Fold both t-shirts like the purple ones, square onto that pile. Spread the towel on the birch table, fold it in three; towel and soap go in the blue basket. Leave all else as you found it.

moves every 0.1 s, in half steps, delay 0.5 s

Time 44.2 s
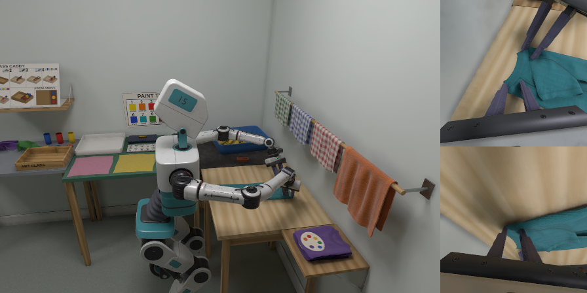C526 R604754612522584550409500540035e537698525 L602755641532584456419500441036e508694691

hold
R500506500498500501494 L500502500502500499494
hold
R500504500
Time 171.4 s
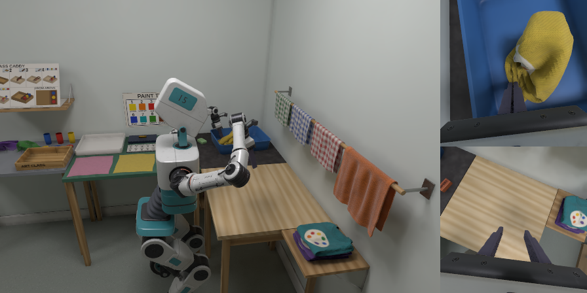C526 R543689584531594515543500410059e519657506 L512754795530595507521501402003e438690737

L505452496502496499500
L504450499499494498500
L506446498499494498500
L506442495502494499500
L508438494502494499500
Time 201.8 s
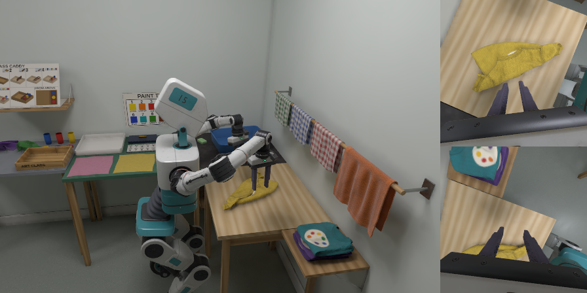C526 R552706556503600500406503466055e504646497 L536721642514597482423499436030e493685714

R481516530508530501500 L526518506500524500500
R481518530507530502500 L528520505502524499500
R481518530507530502500 L525520508500522497500
R482518531506530500496 L524522506499522498500
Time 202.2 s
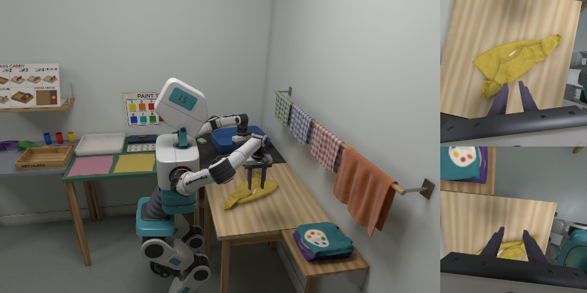C526 R547710561502600504401503490052e504647496 L542722644510597480412500453030e495687713

R483518530506528500500 L525524505500522500500
R486520530507528502500 L524526506500522500500
R486522530506528500500 L521526506499520498500
R488524532504528499500 L522524505499520498500
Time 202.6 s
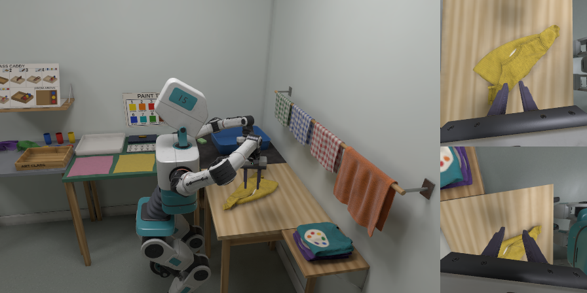C526 R543714568504600508401503514049e505648496 L548726645507597478405500470030e497689711

R487526534504526499500e501482523 L522524505500520500500
R489530536504526499497e502478530 L520526504500518500500
R490530540505526496500 L520524504500516497500
R488532542505524496496 L520522504500516497500
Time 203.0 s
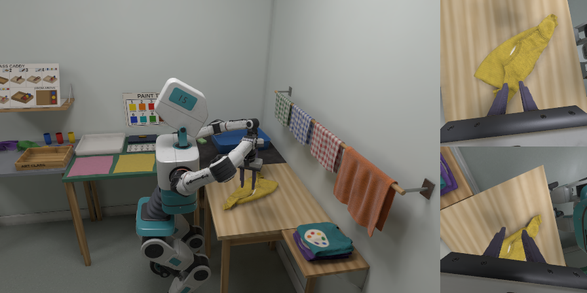C526 R539718575505599512407501536045e505647498 L554731647502597476401499487030e499692709

R489534543503524497500 L513514502500510500500
R491536542503522497500 L506506500500504500500
R491534542504522499500
R491532539504520499500
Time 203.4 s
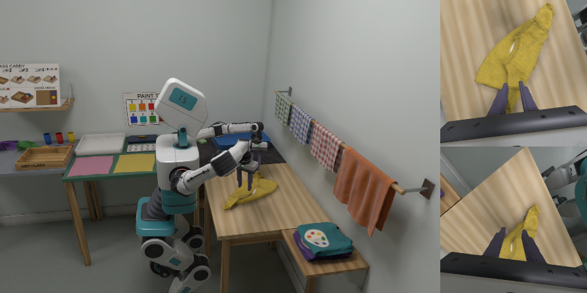C526 R536724582509599513416500555045e506643504 L558737648499597476400499502030e501694706

R494522526503514497500
hold
hold
hold
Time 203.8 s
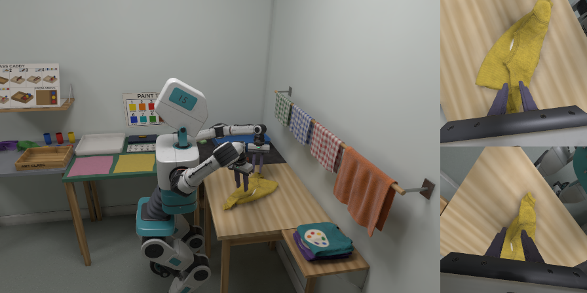C526 R534731592514598513428501569041e508638515 L561740648497597476401500510030e502696704

R500512500 L500510500
R500524500 L500522500
R500532500 L500532500
R500536500 L500534500
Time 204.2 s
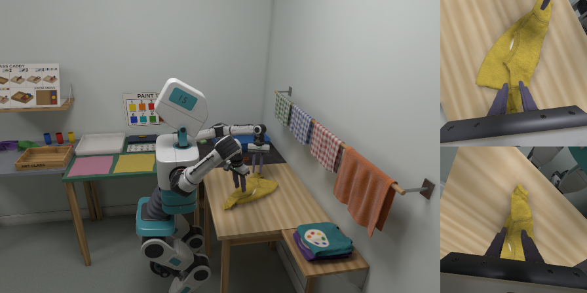C526 R533736597516598513436501577041e509636523 L561740649498597476401500510030e502696704

R500540500e510504521 L500536500e495510507
R500540500e511504522 L500536500
R500534500e514510514 L498530501
R500528500e515514505 L500526500
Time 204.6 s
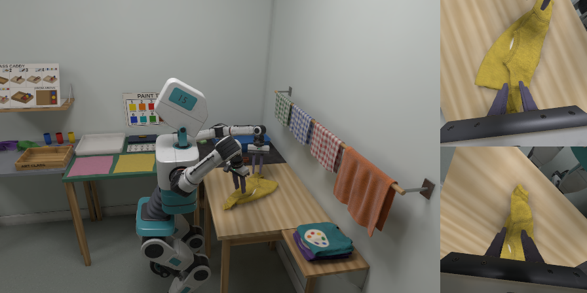C526 R533739597516598513435500576041e510637523 L561742648498597476401500510030e502697704

R500516500e510510502 L500516500
R500504500e503502500
R500500500500500500497
R500500500500500500509
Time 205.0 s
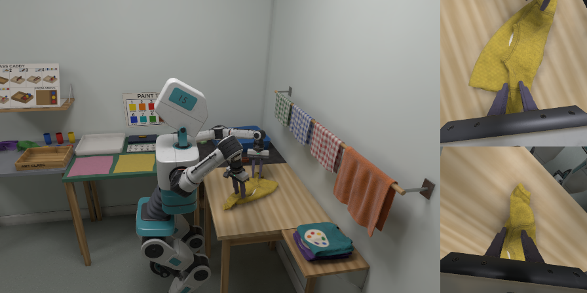C526 R533747597516598513435500576041e513638527 L561750648498597476401500510030e501700705

hold
hold
hold
hold
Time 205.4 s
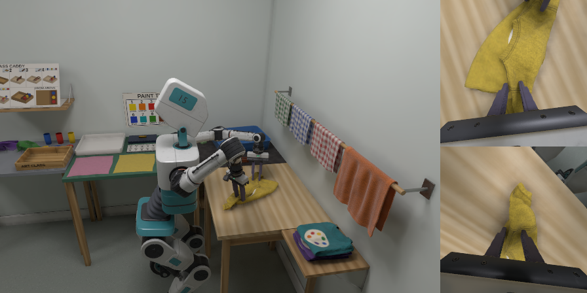C526 R533751597516598513435500576041e515640528 L561754648498597476401500510030e501701706

hold
hold
R500500500500500500491 L500496500500500500494
R500502500500500500490 L500492500500500500490
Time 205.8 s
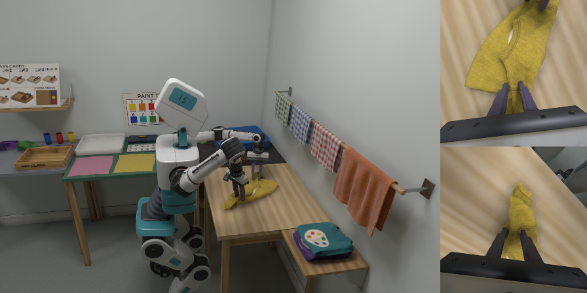C526 R533751597516598513435500576040e515640528 L561754648498597476401500510030e501701706

R498502501500500500490 L497494500
R495502504 L494498500500500500490
R495500507500500500490 L494500500500500500490
R495500507500500500490 L494502500500500500490
R494500505500500500490 L496502501
R494500505500500500490 L496500501500500500497
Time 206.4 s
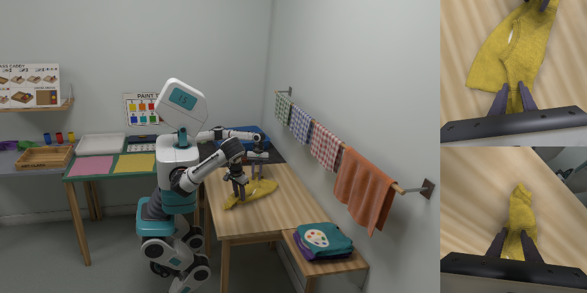C526 R533751597516598513435500576040e515640529 L561753649498597476401500510030e501701706

R495500507500500500496 L494498500
R495500507500500500495 L494500500500500500495
R494500505 L493500501
R495500504
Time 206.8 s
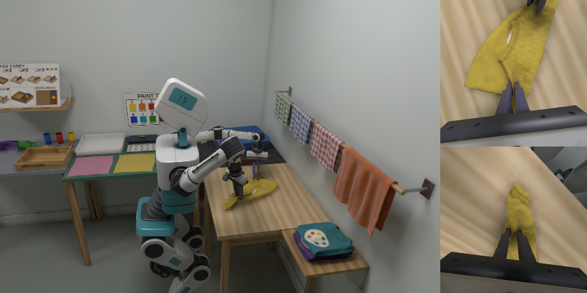C526 R532751598516598513435500576020e515640530 L560753648498597476401500510010e500701706

R497500505 L496500501
R498500504
R498500501500500500490
hold
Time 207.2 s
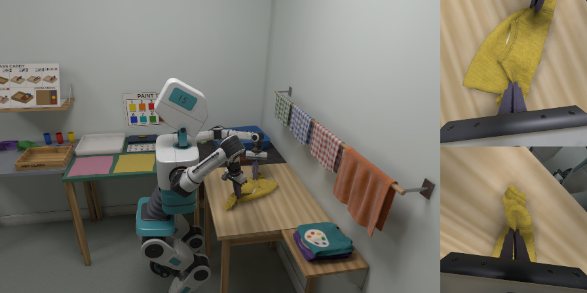C526 R531751600516598513435500576004e515639532 L559753649498597476401500510003e500701707

hold
hold
R502484499502496499500 L496484501498498501500
R503468495503492497500 L493468501497496500500
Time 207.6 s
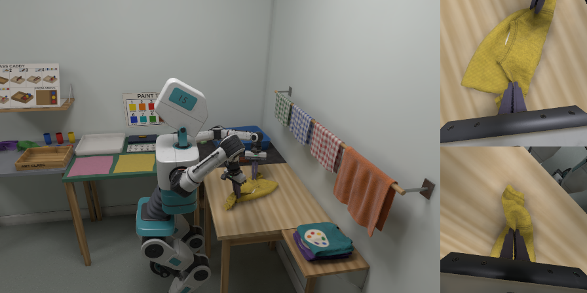C526 R530751601516598513435500576004e515639533 L558753649498597476401500510003e499701708

R505460490503490497500 L490458501496494501500
R507454489505490496500 L487454500496492501500
R505448488505488496500 L486448502494490500500
R505444485506486495500 L481444503493490501500
R505442485506484495500e474502441 L480442501491490502500
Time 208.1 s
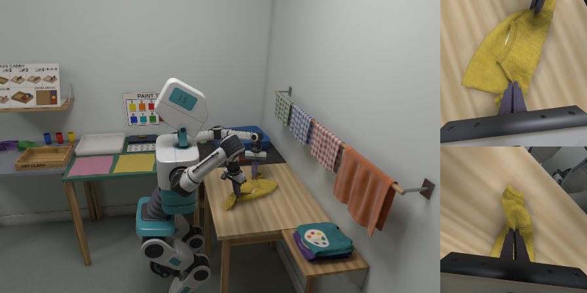C526 R530750601517598514434500575004e514639531 L557751649498597475400500510003e499701708

R505442485508482494500 L479440500490488501500
R505440485510482494500 L476438499489486499500
R504442483512480492500 L475438498486484499500
R504444483513478491500 L475440498486484499500
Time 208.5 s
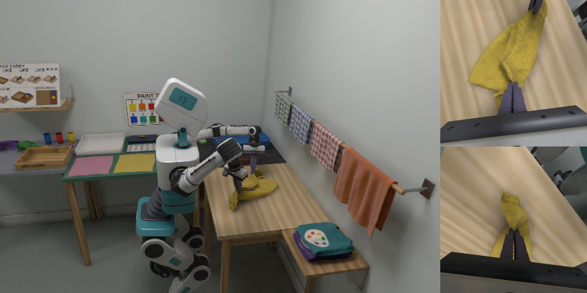C526 R531740598518597519428500570004e511639520 L555741649500596472400501503003e497698711

R503446482512480492500 L475444498486484499500
R503450482510482494500 L475448498486486499500
R503456485510484494500 L475452498489488499500e473480521
R502462487509486495500 L479460497490490501500e477484517
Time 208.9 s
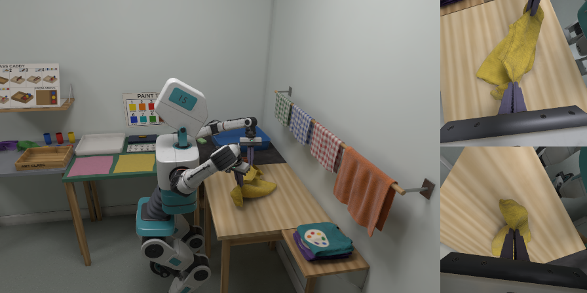C526 R532727595520594528420499560004e505641506 L550728649503594465400501494003e493694715

R501470489506488495500 L482468497492490499500
R502484493503492497500 L489482499
R500494497
hold
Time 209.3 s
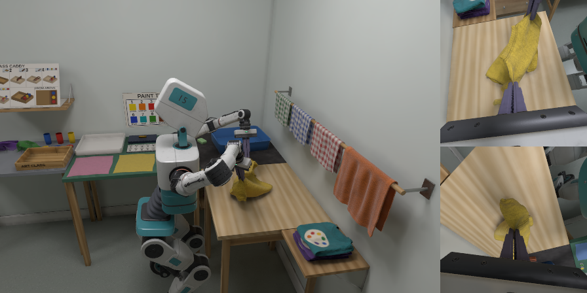C526 R533715591520590540412499547004e500649492 L544715649509589456402501482003e488692720

hold
hold
hold
hold
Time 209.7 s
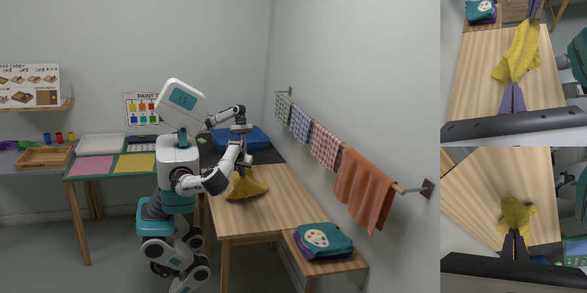C526 R533708588520587546408500539004e498653486 L540708648513587452403501475003e484690723

hold
hold
hold
hold
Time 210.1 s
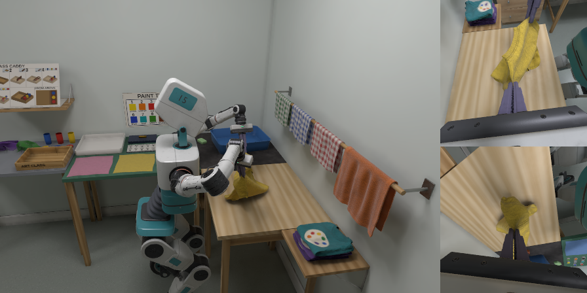C526 R533708588519587546408500539004e498653486 L540708648512587452403500476003e484690723

hold
hold
hold
hold
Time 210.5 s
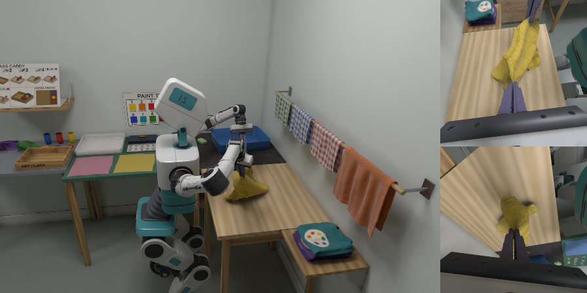C526 R533708588519587546408500539004e498653486 L540708648512587452403500476003e484690723

hold
hold
hold
hold
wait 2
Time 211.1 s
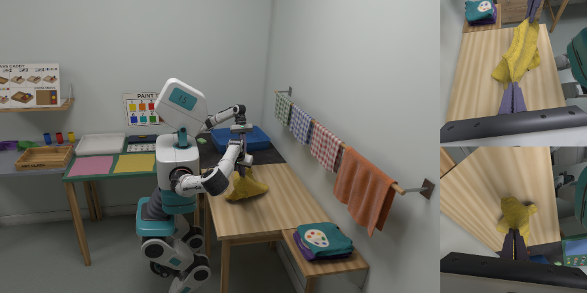C526 R533708588519587546408500539004e498653486 L540708648512587452403500476003e484690722

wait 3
R500482497504498499500 L494480500497498500500
R499460493507494496500 L486460499493494498500
R498446491507494496500e481504484 L479446497492492497500
R495440491509494498500e487512485 L476440497489492496500
R492434491512492498500e494524481 L473434496487492498500
R491432489513490497500 L469430495486492496500
R488426489513490494500 L465424493488492495500
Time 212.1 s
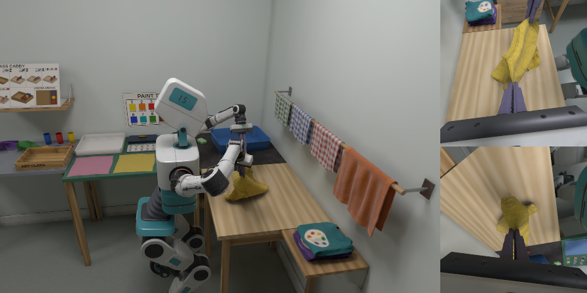C526 R533707588519586547408500538004e497654485 L540707648513586451403500475003e484689723

R487422490513492494500 L462422493486490496500
R485420489513492497500 L461420494486490496500
R482418489513490497500 L458420494486490496500e477470507
R478420490513492497500e497504497 L455420494488492495500
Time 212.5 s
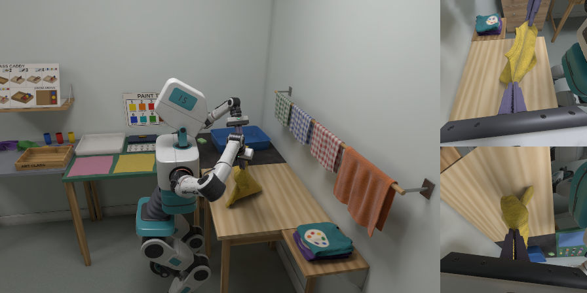C526 R532693586519582554406499534004e494658481 L535693648518582445405500469003e480686725

R475420490513494497500e497502497 L454420492488494495500
R474424491513494497500e496498498 L452422493488494495500
R468426490512494498500e501498502 L452426493488492495500
R465430490512496498500 L452430493490492495500
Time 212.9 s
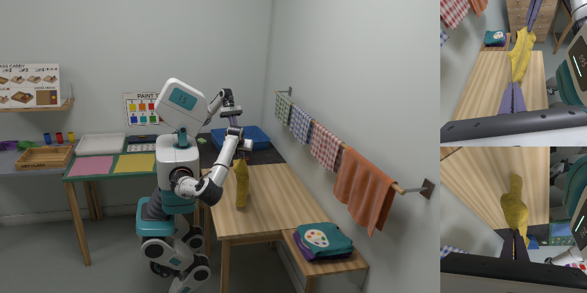C526 R530676584518575564404500527004e492660479 L527676646526575439408501462003e476681726

R467434492512496498500 L455434494490494495500
R468438490510496499500e503494503 L458440494490496495500
R468446490509496498500e504496505 L461446494490496495500
R472454492509496498500 L464454494492496497500
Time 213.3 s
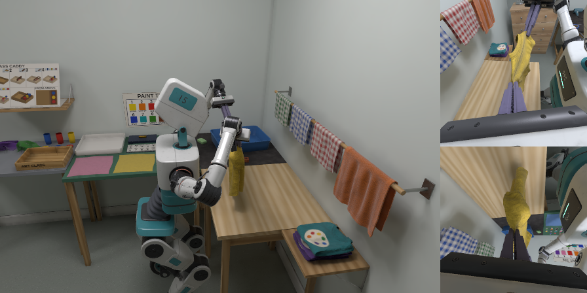C526 R524659581516568572402500522004e491659478 L516659645532568434410500457003e472674727

R475460495507496499500 L469462495493496498500
R485478497 L483478499
L496492501
R502500499
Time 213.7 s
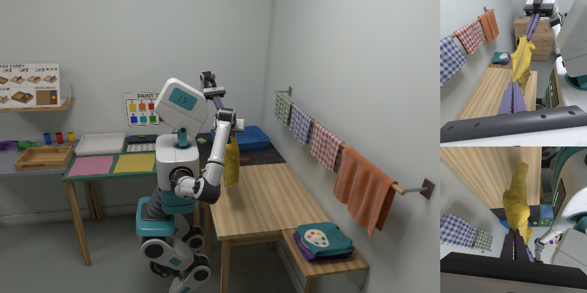C526 R517644579515561578402500519004e491658479 L506644643538561431412501452003e470668726

hold
hold
hold
hold
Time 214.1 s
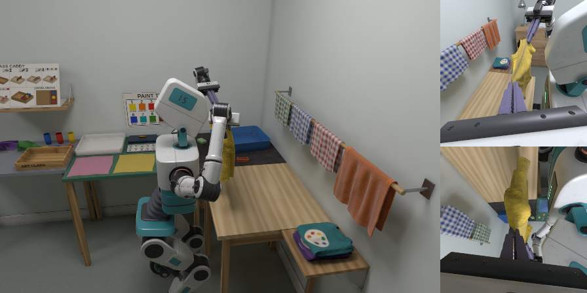C526 R511636578514558581401500517004e491657480 L500636642541557429413500450003e468664725

hold
hold
hold
hold
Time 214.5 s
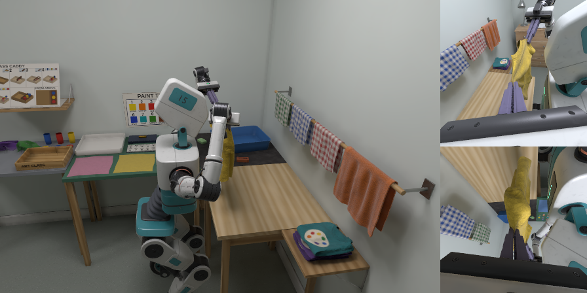C526 R511636578514558581401500517004e491657480 L500636642541557429413500450003e468664724

hold
hold
hold
hold
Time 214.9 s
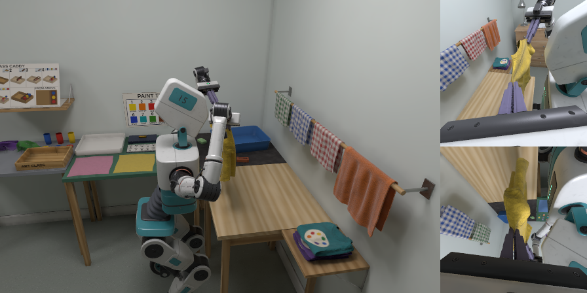C526 R511636578514558581401500517004e491657480 L500636642541557429413500450003e468664725

hold
hold
hold
hold
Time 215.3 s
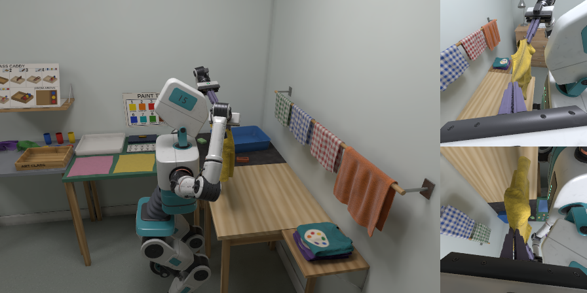C526 R511636578514558581401500517004e491657480 L500636642541557429413500450003e468664725

hold
hold
R502518499 L501520502503498500500
R504538499497500500500 L504540502
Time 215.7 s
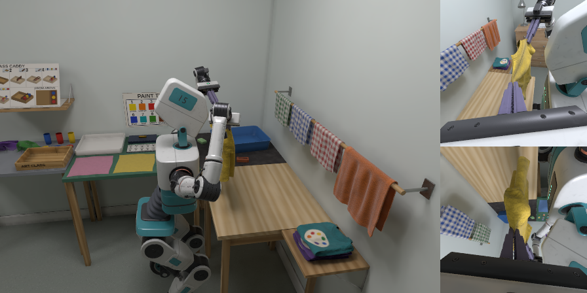C526 R511636578514558581401500517004e491657480 L500636642541557429413500450003e468664725

R508550501496500501500 L507550502503500503500
R511554501496500501500 L510552505503500503500
R514556501496500501500 L514556504504500502500e483528517
R517556501494500500500 L517556504505500503500
R523558502494500500500 L522558507505500503500
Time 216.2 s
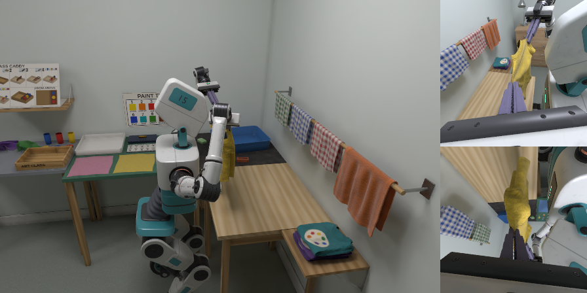C526 R511637578514558581401500517004e491658479 L500637642541558430414500450003e468665725

R529558504494498500500 L531558508507500502500
R539556506493498498500 L541556508
R549556508493498498500 L550556510506502500500
R559556510494498500500e511506504 L559558513507502502500
